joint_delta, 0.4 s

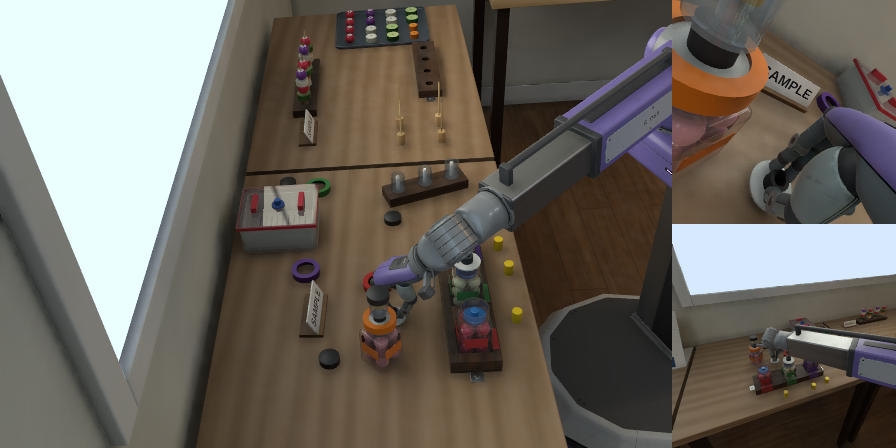R joints -17 83 183 -35 -69 72, 768 123 24, -1 0 -100, 69 -72 0, 13, tips 16 33 121, 24 61 123, 6 60 123, -8 30 74, -17 31 65. Torso joints 684. Base. Camera 1130 1054 1071, -21 -74 -64, -93 34 -9

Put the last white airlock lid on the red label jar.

R501507498504498497488t501514495i499491498m500491497r500498494l501500495
